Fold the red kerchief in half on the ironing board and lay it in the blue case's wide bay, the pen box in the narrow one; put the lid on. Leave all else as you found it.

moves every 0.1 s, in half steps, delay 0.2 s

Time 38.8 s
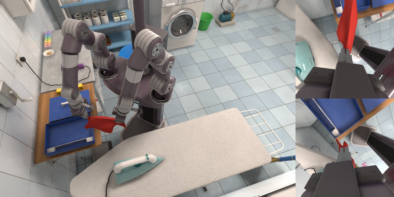C556 R403722370500600500516500599002e418612413 L450721363469595505515499599003e495608384

hold
hold
hold
hold
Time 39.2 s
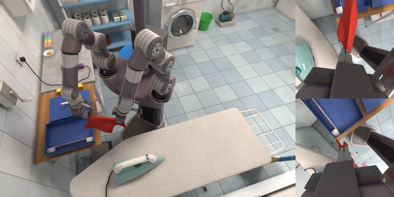C556 R403722370500600500516500599002e418612413 L450721363469595505515499599003e495608384

R486504491498496500500 L485504497498496498500
R464510477497492503500 L465510489497490497500
R440516462497488503500 L441516482495486497500
R425522449495482503500 L423522478493482495500
R416524443493480506500 L414524474493478495500
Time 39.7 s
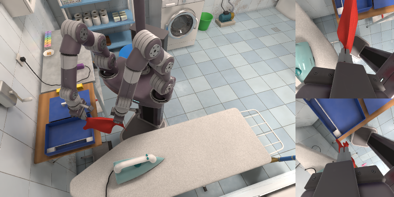C556 R399723368499600499513501599002e416613411 L447722362470595503512500599003e492609383

R414524443491480506500 L410522475493478495500
R416524443491480506500 L410522475492478493500
R415524441491478506500 L411524477490476494500
R415524441491478504500 L413524476491476496500
